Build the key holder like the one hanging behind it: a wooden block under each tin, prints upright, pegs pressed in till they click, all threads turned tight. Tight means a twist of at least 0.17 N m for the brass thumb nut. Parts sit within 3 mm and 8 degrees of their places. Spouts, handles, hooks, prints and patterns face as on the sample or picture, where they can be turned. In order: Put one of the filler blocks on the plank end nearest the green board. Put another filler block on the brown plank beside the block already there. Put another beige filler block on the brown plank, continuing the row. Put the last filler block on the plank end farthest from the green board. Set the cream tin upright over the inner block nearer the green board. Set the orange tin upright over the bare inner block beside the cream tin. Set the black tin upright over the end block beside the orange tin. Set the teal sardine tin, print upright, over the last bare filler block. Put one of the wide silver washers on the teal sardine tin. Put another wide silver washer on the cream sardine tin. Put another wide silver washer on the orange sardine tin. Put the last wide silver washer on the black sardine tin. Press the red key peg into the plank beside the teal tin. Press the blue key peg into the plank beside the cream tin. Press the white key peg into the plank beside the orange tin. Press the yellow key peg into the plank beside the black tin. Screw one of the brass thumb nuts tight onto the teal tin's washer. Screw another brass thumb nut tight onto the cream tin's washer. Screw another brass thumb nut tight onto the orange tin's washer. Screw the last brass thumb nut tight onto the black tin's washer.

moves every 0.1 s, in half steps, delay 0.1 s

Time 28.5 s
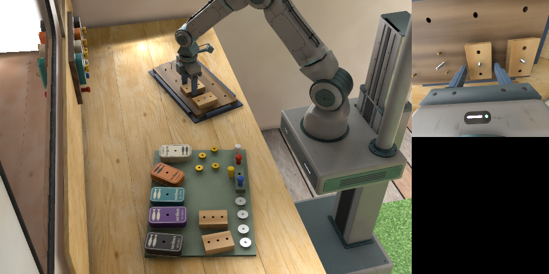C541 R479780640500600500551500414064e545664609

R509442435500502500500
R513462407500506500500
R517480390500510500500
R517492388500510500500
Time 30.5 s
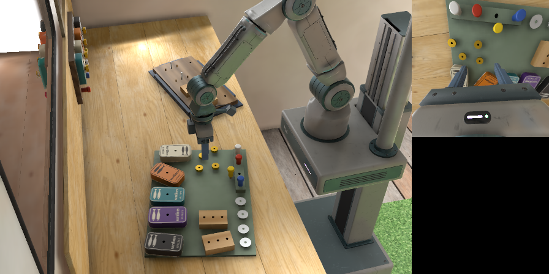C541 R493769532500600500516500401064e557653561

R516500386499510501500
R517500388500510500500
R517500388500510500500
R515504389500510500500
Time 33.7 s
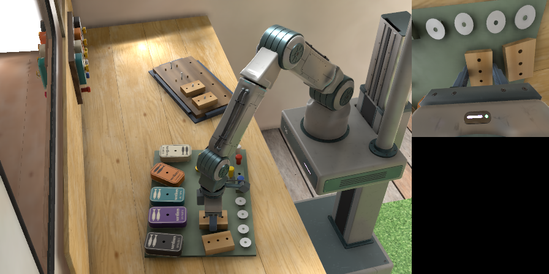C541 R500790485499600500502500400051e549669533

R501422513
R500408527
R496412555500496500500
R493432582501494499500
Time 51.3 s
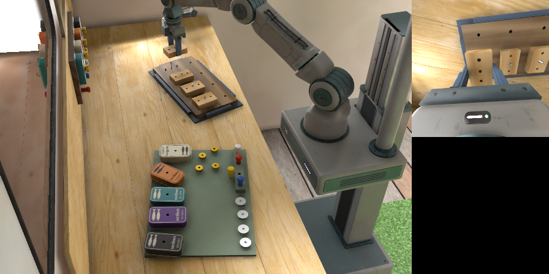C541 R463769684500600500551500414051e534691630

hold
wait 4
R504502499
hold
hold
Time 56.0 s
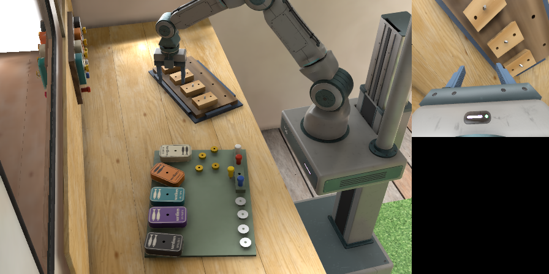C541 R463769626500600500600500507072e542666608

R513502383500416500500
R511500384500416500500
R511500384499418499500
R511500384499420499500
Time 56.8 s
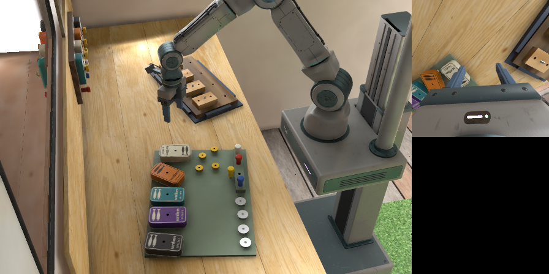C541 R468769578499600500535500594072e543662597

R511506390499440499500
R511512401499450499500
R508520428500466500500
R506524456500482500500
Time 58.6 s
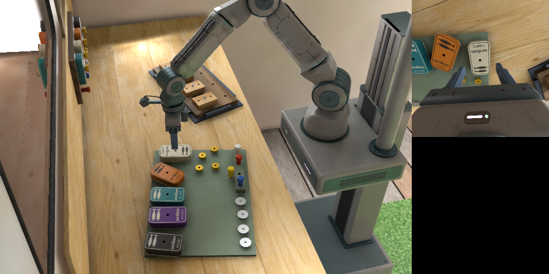C541 R470773556500600500496500600072e537665591

R500566500
R500568503
R501556501
R503540500
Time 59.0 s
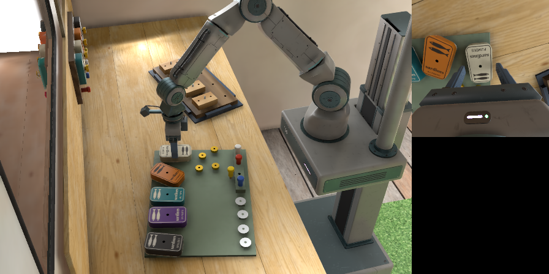C541 R469786556501600500497500600072e531671590

R503520500
hold
hold
R503500500499500501484
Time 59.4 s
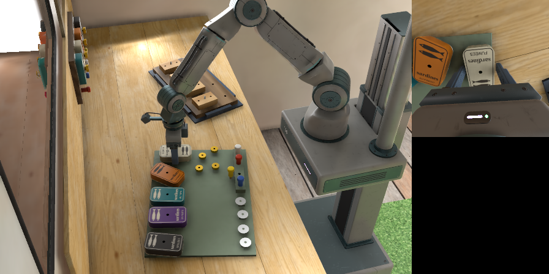C541 R469790556500600500497500600072e530672590

hold
hold
hold
R501502501501500501495
hold
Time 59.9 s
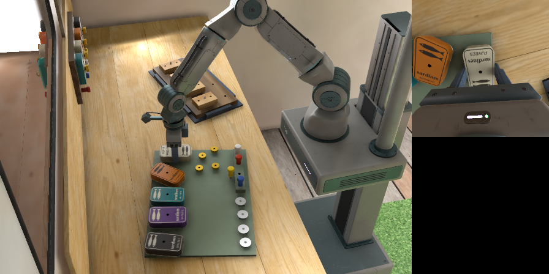C541 R470789556500600500497500600059e530672590

R503502500500500500500
hold
hold
R503478500500500500508
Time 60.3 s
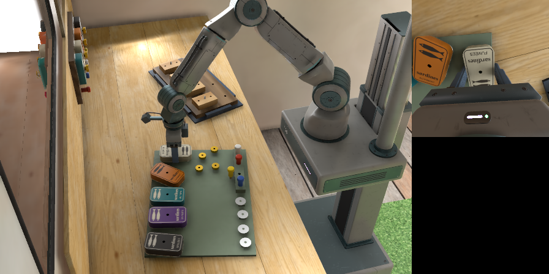C541 R470790556500600500497500600059e530672590

R503454503
R505424512501506501500
R507412526500516500500
R514416555499540501500
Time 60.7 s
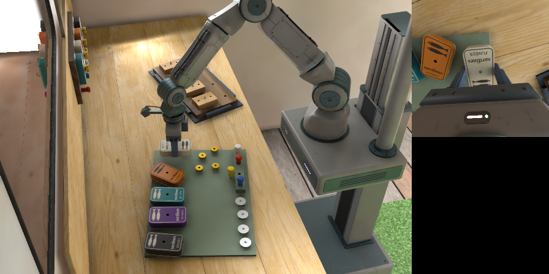C541 R470779557500600501500499600059e537665591

R520438585499566501500
R525464602500586500500
R523482606500592500500
R522496604500594500500
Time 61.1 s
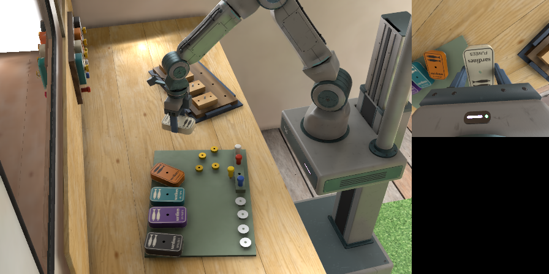C541 R473767574499600500547500588059e548658594

R522500602500594500500
R522502599500594500500
R522500596500594500500
R522500596500594500500
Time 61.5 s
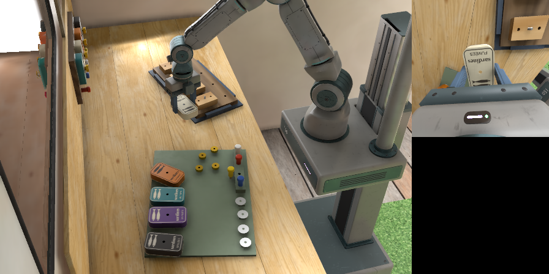C541 R477767595500600500592500540059e553656597

R522502596500594500500
R521502597500592500500
R521500600500594500500
R522500604500594500500
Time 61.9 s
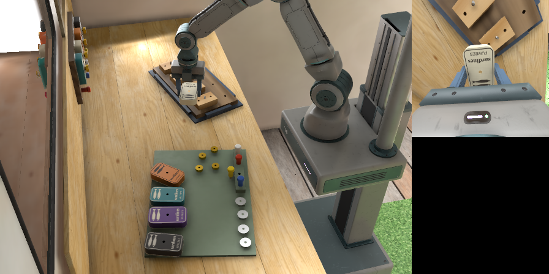C541 R481767614500600500597500475059e554656600

R523502606500590500500
R523504603500582500500
R522508596500570500500
R516512574500546500500
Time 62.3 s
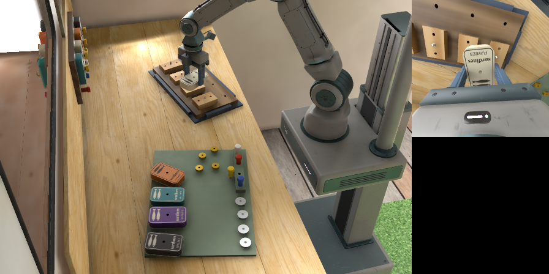C541 R485767636500600499564500423059e553658605

R512516549501524499500
R507510523
hold
hold
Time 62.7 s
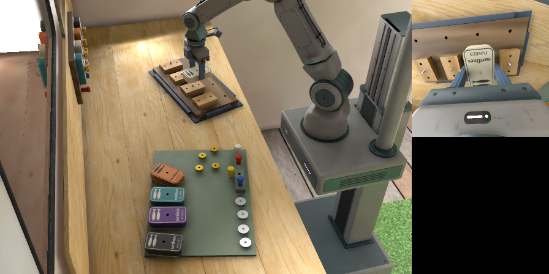C541 R486769645500600500551500414059e551660607

hold
hold
hold
R503502500
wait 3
R490516495499500501506
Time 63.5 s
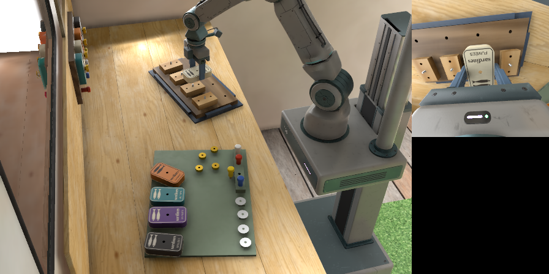C541 R486769645500600500551500414059e551660607

R479530489
R478544488
R485546492
R494546497
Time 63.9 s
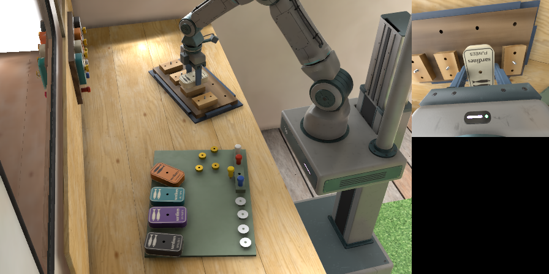C541 R482777642500600500551500414059e546663608

R499540499
R501530499
R503522500
R501518501
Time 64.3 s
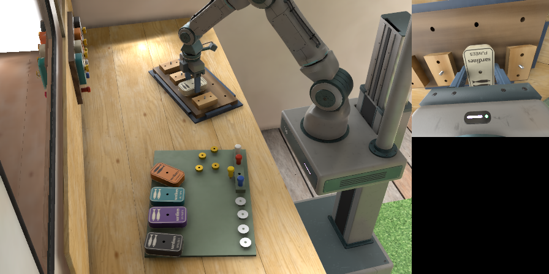C541 R482783642500600500551500414059e543666610

R501516501
R503510500
hold
hold
R503504500500500500513
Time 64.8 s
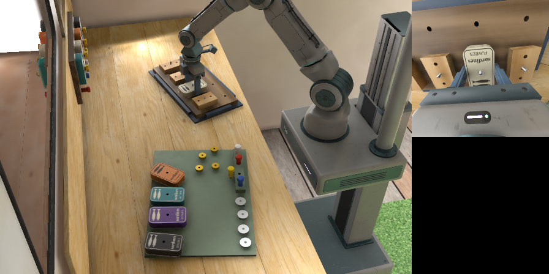C541 R482785642500600500551500414059e542667611

hold
hold
hold
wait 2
R503478500
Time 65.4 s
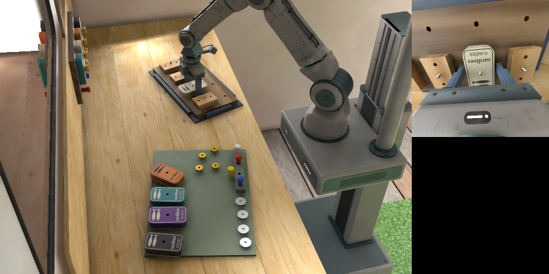C541 R482786642500600500551500414072e542667611

R503454497
R501434483501502501500
R496430463
R489444432500510500500
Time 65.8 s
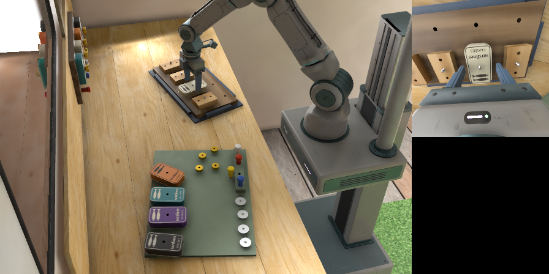C541 R482776640500600500550500414072e547662606

R486464404500520500500
R484484387500528500500
R483494383500532500500
R483500383499534499500
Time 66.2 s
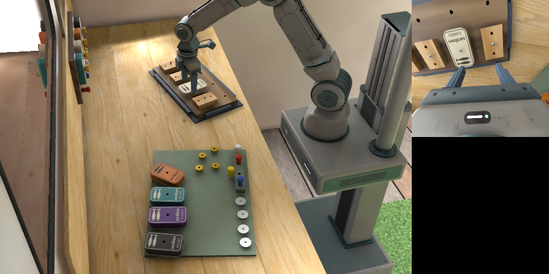C541 R479769621499600500537501407072e549657594

R482500384499534499500
R482500384500534500500
R482500384499536501500
R483502386499538501500
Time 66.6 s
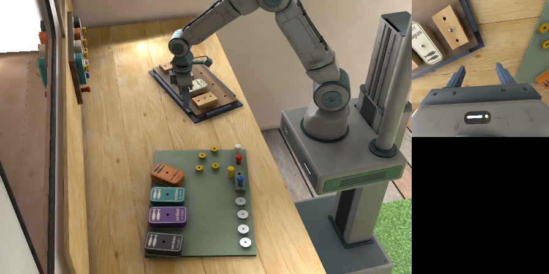C541 R475769597500600500514500401072e548657583

R483502386500538500500
R483502383500538500500
R483500383500536500500
R483500386499536501500
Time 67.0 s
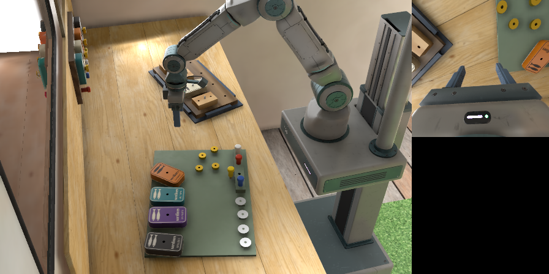C541 R471769573500600500487500401072e546658572

R483500386499536501500
R482502384500534500500
R483502386500530500500
R483506392500528500500
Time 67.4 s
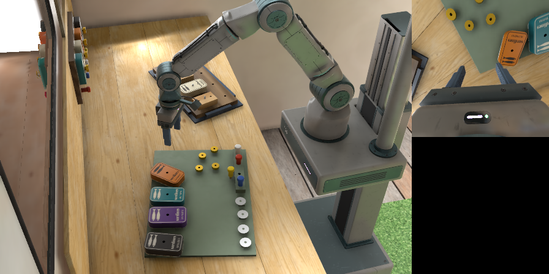C541 R467769549500600500463500407072e543662560

R486510404499524501500
R491520430499516501500
R496524457
R499518482500502500500
